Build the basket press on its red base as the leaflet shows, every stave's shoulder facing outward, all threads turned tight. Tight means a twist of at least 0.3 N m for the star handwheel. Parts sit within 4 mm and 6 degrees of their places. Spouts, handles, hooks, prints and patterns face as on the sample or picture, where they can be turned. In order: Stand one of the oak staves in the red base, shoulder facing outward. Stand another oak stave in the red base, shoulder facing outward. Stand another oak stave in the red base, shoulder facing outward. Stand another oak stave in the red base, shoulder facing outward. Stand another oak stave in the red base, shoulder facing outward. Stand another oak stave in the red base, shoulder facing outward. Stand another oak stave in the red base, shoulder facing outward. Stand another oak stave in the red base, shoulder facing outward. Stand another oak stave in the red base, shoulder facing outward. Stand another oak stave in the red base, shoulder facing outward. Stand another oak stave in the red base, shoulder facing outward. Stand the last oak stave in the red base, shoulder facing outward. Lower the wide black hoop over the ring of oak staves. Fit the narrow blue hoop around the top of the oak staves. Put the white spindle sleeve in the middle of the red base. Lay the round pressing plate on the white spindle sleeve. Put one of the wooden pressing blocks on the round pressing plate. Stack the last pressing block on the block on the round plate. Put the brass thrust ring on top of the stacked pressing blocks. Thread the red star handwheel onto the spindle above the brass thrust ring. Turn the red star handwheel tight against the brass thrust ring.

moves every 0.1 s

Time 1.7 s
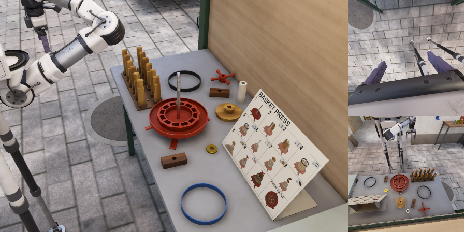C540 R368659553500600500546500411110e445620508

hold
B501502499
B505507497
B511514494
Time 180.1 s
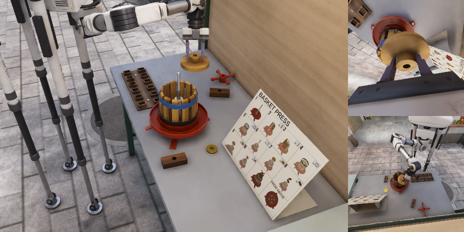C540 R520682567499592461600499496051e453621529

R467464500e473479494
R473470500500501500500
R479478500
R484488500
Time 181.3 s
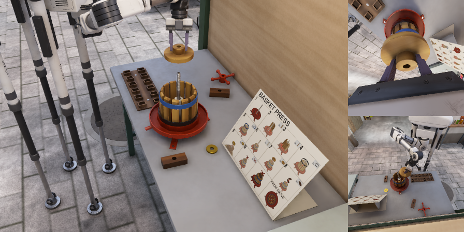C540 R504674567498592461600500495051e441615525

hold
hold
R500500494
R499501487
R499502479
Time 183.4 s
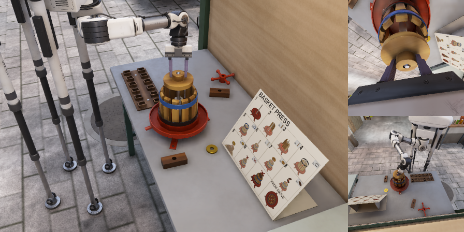C540 R503695545498592460600499495051e432628516

R499525502e505512497
R499518502e503509497
R499512502e503506499
R499509502e502505499
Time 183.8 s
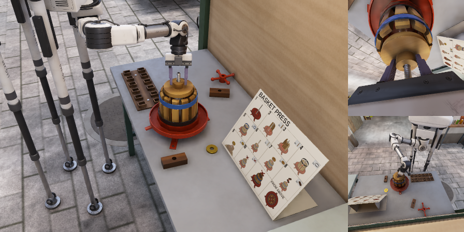C540 R503704545498592460600499495051e434632515

R499509502e502505499
R499512502e502505499
R499515502
R499516502
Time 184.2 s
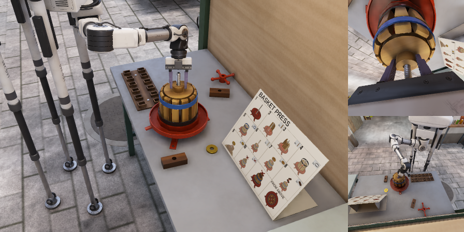C540 R503709545498592460600500495051e435634514

R499516502
R499514502
R499510502
R499505502501500500500
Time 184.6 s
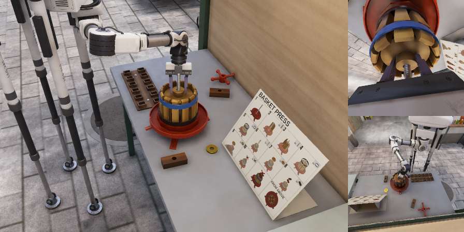C540 R503715545498592460600500495051e436638514

hold
hold
hold
R499500502500500501512
hold
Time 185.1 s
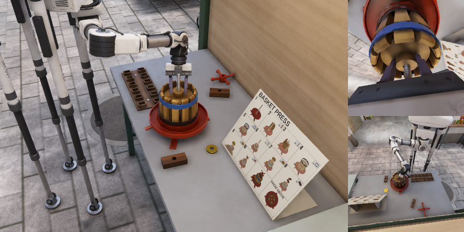C540 R503716545498592460600500495051e436638514

hold
hold
hold
hold
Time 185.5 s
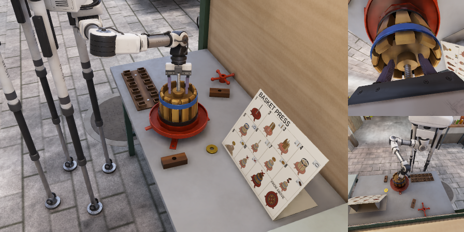C540 R503716546498592461600500495063e436638514

R500496500
R500490500
R499480499
R499468497501501499500e490482502
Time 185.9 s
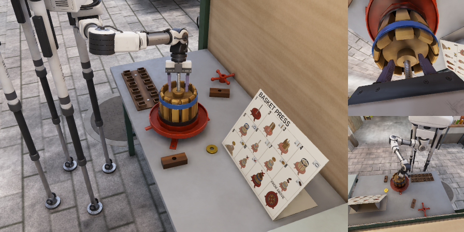C540 R503711546498592461600500495063e435636514

R499464493502504500500e487480501
R498468487502508500500
R498480480503512500500
R497494472505517499500
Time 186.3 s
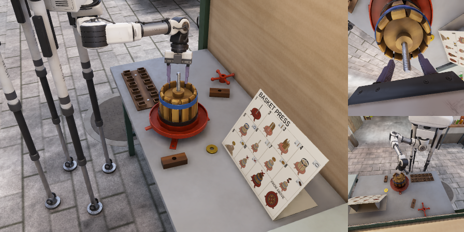C540 R502699542495593463599500487063e429630514

R495507466507521498500
R494518461508524497500e480515491
R495523459507526497500
R496524458507527496500
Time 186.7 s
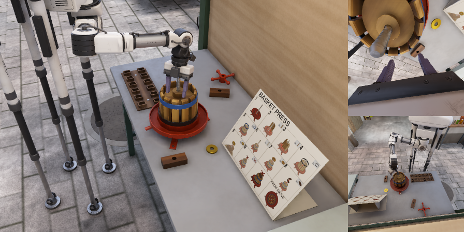C540 R500704524488597478587500451063e421636510

R496524458507526495500
R496524458506526494500e483520494
R497524458505526494500e486518496
R498526458504526493500e487522496
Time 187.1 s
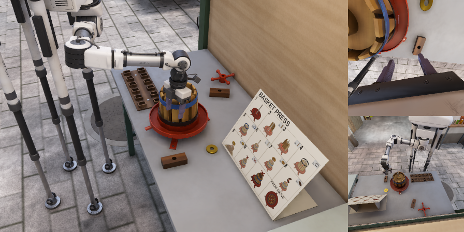C540 R498715505490599492561500421063e414646507

R498532461504524493500e488525496
R498540465503521494500
R498546472502516495500
R500549482501511496500
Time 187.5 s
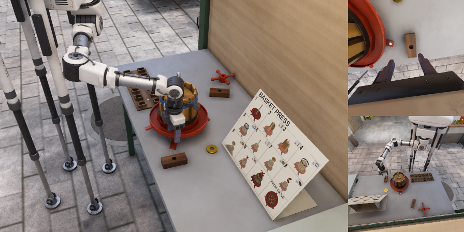C540 R497731490498600500533501406063e411658506

R500546490500507498500e502524501
R500538496e505517501
R500527499
R500518500500500499500
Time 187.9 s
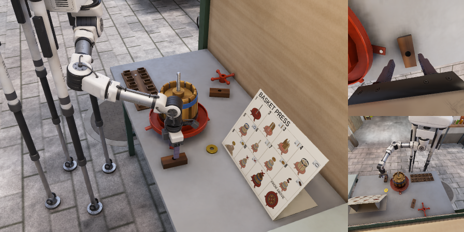C540 R497748487499600500527500404063e412667507

R500510499
hold
hold
R500500501
hold
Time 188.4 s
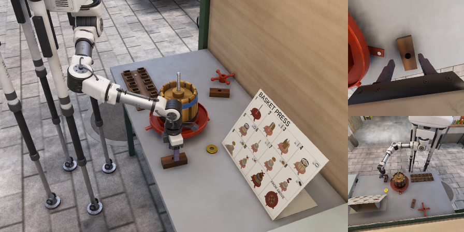C540 R497751487500600500527500404063e412669507

hold
R501506498
R502512496
R501517496
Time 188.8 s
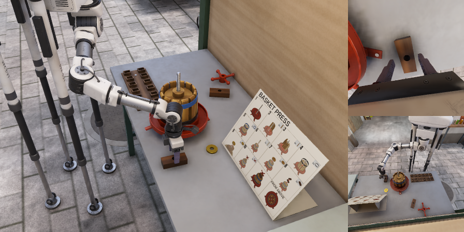C540 R497754486500600500527500404063e413671507

R500518498
R500517500
R501513500
hold
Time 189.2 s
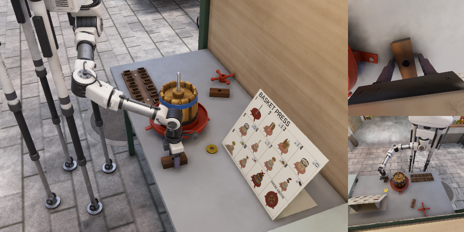C540 R498761486500600500527500404063e414675508

R500502500
hold
R500500500500500500460
R500500500500500500460
R500500500500500500460
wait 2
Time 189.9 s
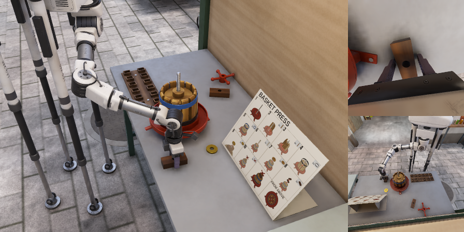C540 R497761486500600500527500404051e414675508

R500500500500500500460
R500500500500500500490
R500500500500500500490
R500500500500500500490
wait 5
R500493500e499493499
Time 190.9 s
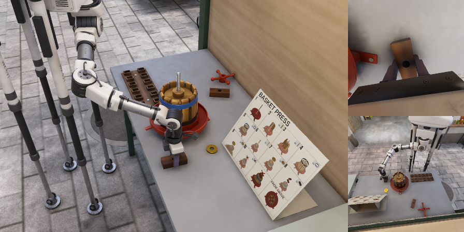C540 R497761486500600500527500404041e414675508

R500485500e498488498
R500472501500502500500e496483497
R500461503500503500500e495478496
R500450508500507500500
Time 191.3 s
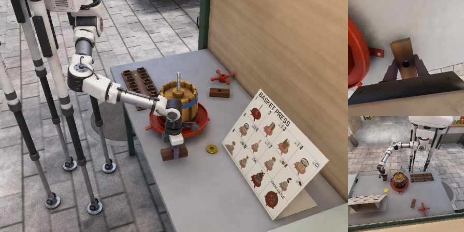C540 R498747487500600500523500403041e412668507

R499445515500513501500
R499446522500519501500e492470498
R499451527500522500500e492472499
R499455530501525500500e493474501
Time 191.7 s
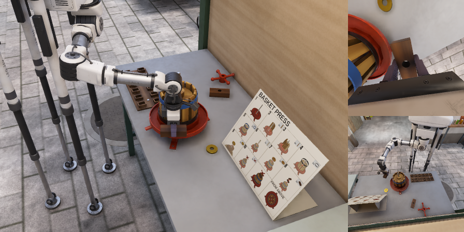C540 R497724497500600499494499400041e408656506

R499457531501527500500e496476501
R499458533500527501500e498477502
R500456532500527500500e499472503
R499458532501527500500e499474504
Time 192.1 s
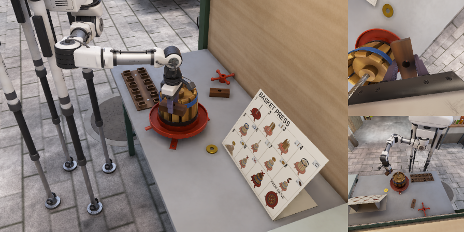C540 R497708509500600499460499408041e407645507

R499456532501528500500e500473505
R499457532500528501500e504470507
R500458531500527501500e504470508
R500461530500525500500e503472508
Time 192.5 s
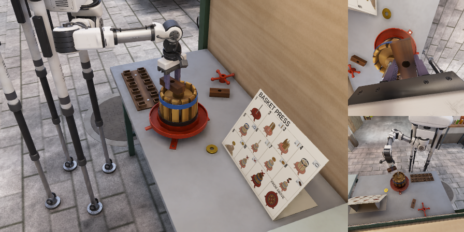C540 R497688525500600499423499436041e407632510

R500464527501523500500e504484505
R500469523501519500500e505494502
R500476519500516500500e505493503
R500484515500513500500
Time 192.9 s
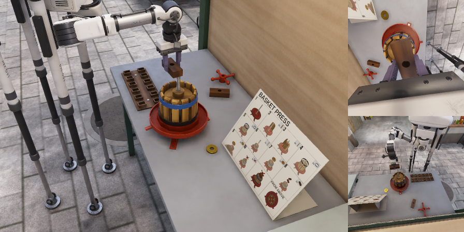C540 R497675535500600500409500459041e409626512

R499491512500510500500
R500503508500507500500
R500513504500504500500
R500515502
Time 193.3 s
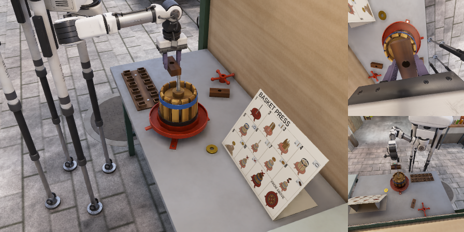C540 R497677538500600500405500467041e410625512

R500510500
R500505500
hold
hold
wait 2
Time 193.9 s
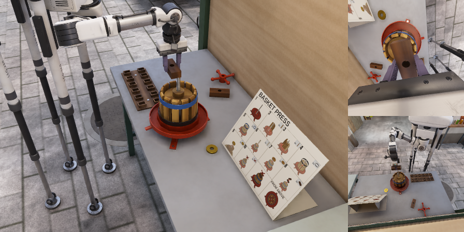C540 R497680538500600500405500467041e410627512

R504501504
R509503510
R514505515e518497503
R516506517
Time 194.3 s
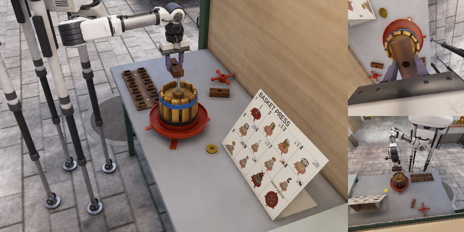C540 R500681542500600500405500467041e415626512

R511507513
R505509506
R502510502
R501509501
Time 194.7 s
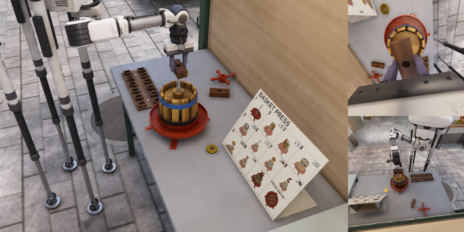C540 R503684545500600500405500467041e419628512

R500509500
R500510500
R500515500
R500521500e501507498
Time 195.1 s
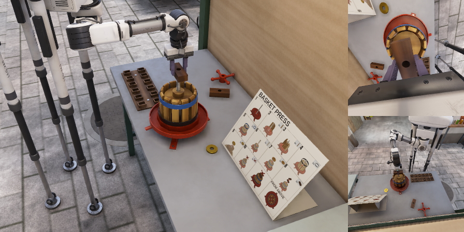C540 R504690545500600500405500467041e419630511

R499527501e501510497
R499531501e501513496
R500530501e502514496
R500526501501500500500e502513497
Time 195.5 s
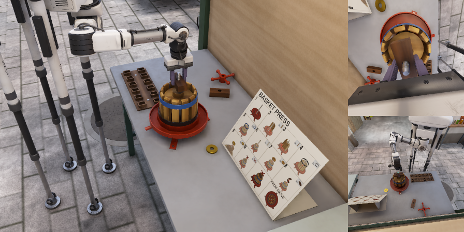C540 R503701545500600499405500468041e421635510

R500519501e502510498
R499512500e501506499
hold
R500501501
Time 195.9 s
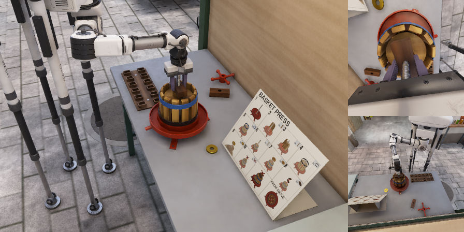C540 R503709545500600500405500467041e421638510

hold
hold
R500500501500500500511
hold
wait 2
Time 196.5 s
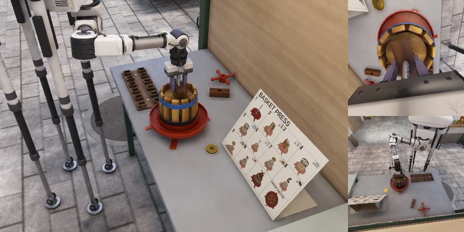C540 R504709545500600499405500468041e421638510

hold
hold
R500496499
R500490499
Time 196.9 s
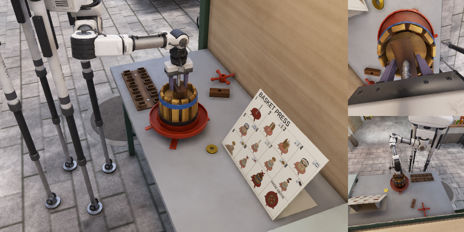C540 R504708545500600500405500468052e421638510

R500479499
R500466500
R501456501500499501500e499478506
R503452503500498501500e500476507
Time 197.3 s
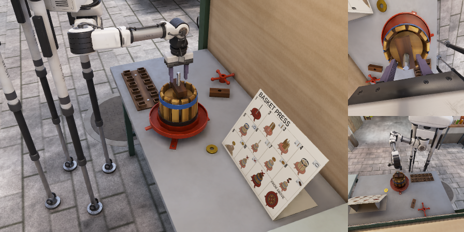C540 R504695545500600500406500467052e420632511

R508457508500496500500e507480508
R512469513500493500500
R518485519500490500510
R524502526500486500500
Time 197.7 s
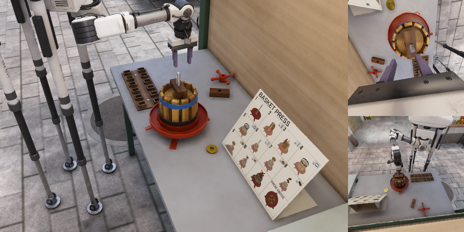C540 R509681551500600500409500458052e426626514

R528516531500484500500
R531527534500482500500e543514511
R533533537500481500500e545517514
R533535537500481500500e544520516
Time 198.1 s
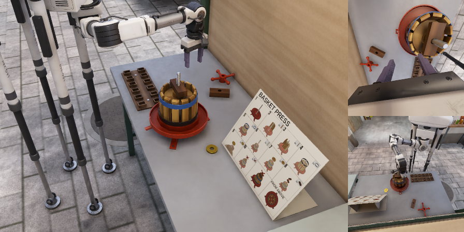C540 R522691565499600500424499435062e444632519

R533535536501481499500e543521519
R532535536500481499500
R532535536500481499500
R533535537500481500500
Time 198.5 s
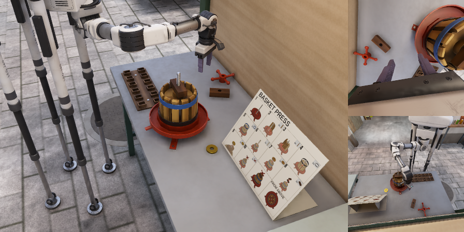C540 R534704579500600500442499418062e463642529

R533535537500481500500e537522532
R533535536500481499500e534521534
R532537534500482499500e530523535
R530541533501483499500e528527536
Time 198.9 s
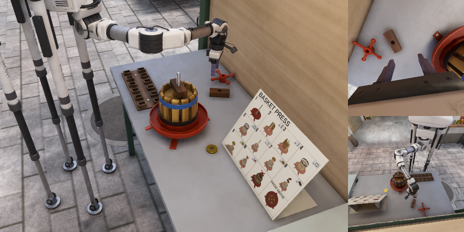C540 R550722597499600499471499404062e478652544

R525545528501486499500e522529533
R518547520500490499500e515529527
R511546512500494499500e509527519
R506539505500497499500e505521512
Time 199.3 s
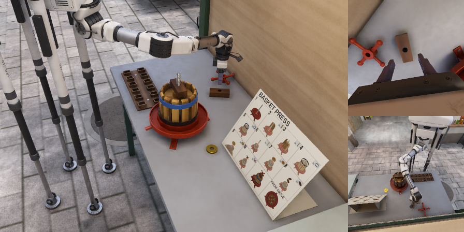C540 R558741606500600500487500401062e486664556

R503528502e502515507
R501518500e501509504
R500509500
hold
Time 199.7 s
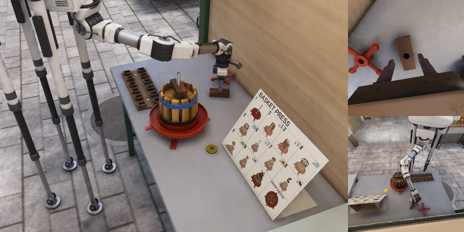C540 R559750607500600500488500401062e486668559

hold
R500500500
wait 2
R500506499
R499512499
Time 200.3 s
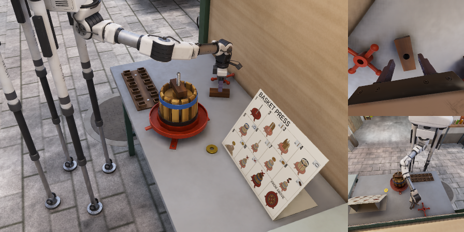C540 R559751607500600500488500401062e486669558

R500516499
R500518500
R500516500
R500512500
